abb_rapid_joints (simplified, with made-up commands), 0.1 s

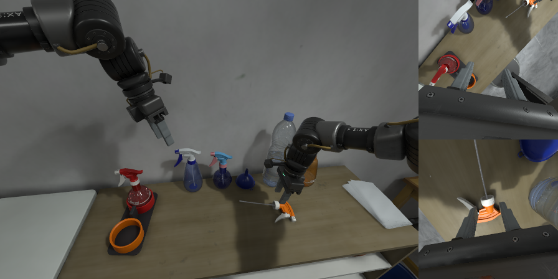R joints 100 22 -122 78 -59 19 -126, 601 -217 77, -1 11 -99, 100 7 0, 44. L joints 127 30 -108 95 -71 37 116, 533 173 358, 4 -28 -96, -71 -68 17, 56. Torso joints 673. Camera 130 9 630, 83 8 -56, 10 -100 0
T_ROB_R: MoveAbsJ [99.9,22.3,-122.0,78.3,-58.8,18.6,-126.1], v10, fine, tool0;
T_ROB_R: g_MoveTo 43.7;
T_ROB_L: MoveAbsJ [127.4,30.0,-107.6,95.5,-70.9,36.6,116.1], v10, fine, tool0;
T_ROB_L: g_MoveTo 56.2;
Set_torso [673.5];

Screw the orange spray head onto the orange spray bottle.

T_ROB_R: MoveAbsJ [99.9,22.3,-122.0,78.3,-58.8,18.5,-126.1], v10, fine, tool0;
T_ROB_L: MoveAbsJ [127.2,29.9,-107.3,95.0,-71.2,36.5,118.1], v30, fine, tool0;
